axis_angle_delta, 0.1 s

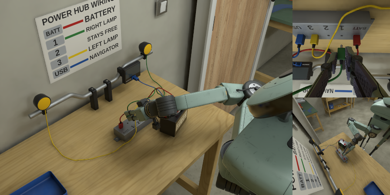R 727 -11 962, 77 -2 -64, 1 100 -1, 17. Camera 19 647 1823, 54 -57 -62, -72 -69 0

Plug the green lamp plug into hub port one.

position: 0.7 -0.1 -1.7; rotation: 0.72 0.61 -0.33 0.3; gripper: 0.0
